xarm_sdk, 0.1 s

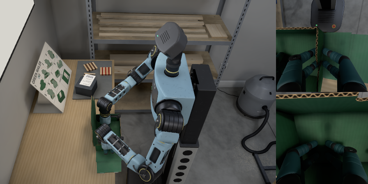R 372 -73 15, 0 0 -100, -6 100 0, 17, tips 19 -18 128, 19 15 128, -19 15 128, -19 -15 128. L 335 79 24, -12 -18 -98, -9 98 -17, 7, tips 19 7 130, 19 -16 131, -19 -14 130, -19 8 129. Base. Camera 270 917 1324, -6 -71 -70, -100 2 6
right.set_servo_cartesian([371.9, -73.1, 15.1, -179.7, 0.0, -176.3])
right.set_gripper_position(128)
right.move_thumb(18.5, -17.9, 128.5)
right.move_index(18.6, 15.1, 128.2)
right.move_middle(-18.6, 14.9, 128.2)
right.move_ring(-18.6, -15.4, 128.3)
left.set_servo_cartesian([335.4, 78.6, 24.2, -170.0, -8.0, -176.3])
left.set_gripper_position(53)
left.move_thumb(18.7, 7.0, 130.1)
left.move_index(18.6, -16.2, 130.7)
left.move_middle(-18.6, -13.6, 130.5)
left.move_ring(-18.6, 8.4, 128.6)
base.move(0.0, 0.0, 0.0)

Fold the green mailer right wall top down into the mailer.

right.set_servo_cartesian([372.0, -72.8, 9.1, -180.0, 0.1, -176.4])
right.set_gripper_position(312)
right.move_thumb(18.5, -30.4, 132.9)
right.move_index(18.6, 28.0, 131.7)
right.move_middle(-18.6, 29.8, 131.6)
right.move_ring(-18.6, -28.3, 131.8)
left.set_servo_cartesian([335.7, 81.1, 32.6, -169.7, -4.8, -176.4])
left.set_gripper_position(246)
left.move_thumb(18.7, 23.5, 130.3)
left.move_index(18.6, -24.3, 130.8)
left.move_middle(-18.6, -22.7, 130.5)
left.move_ring(-18.6, 23.9, 129.4)
base.move(0.1, 0.1, 0.0)
